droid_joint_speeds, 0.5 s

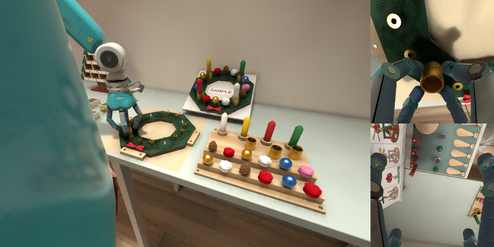R joints 101 56 -73 74 -74 104 133, 520 -255 407, 0 0 -100, 0 100 0, 126, tips 0 -73 123, 72 0 123, 0 72 123, -72 0 123. L joints -6 107 -45 116 -97 38 4, 207 552 37, -1 0 -100, 95 -31 -1, 34, tips 0 24 123, 24 0 123, 0 -24 123, -24 0 124. Torso joints 554. Base. Head 57 31. Camera 126 75 314, 47 72 -51, 83 -55 0

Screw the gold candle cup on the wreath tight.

[0.00, 0.00, 0.00, 0.00, 0.00, 0.00, 0.00, 0.00, 0.000, 0.000, 0.000, 0.000, 0.000, 0.000, 0.000, 0.000, 0.000, 0.000, 0.000, 0.000, -0.03, -0.01, 0.04, 0.00, -0.01, 0.02, 1.94, 0.73, 0.000, 0.000, 0.000, 0.000, 0.000, 0.000, 0.000, 0.000, 0.000, 0.000, 0.000, 0.000, 0.000, 0.000, 0.000, 0.000, 0.00, 0.00]
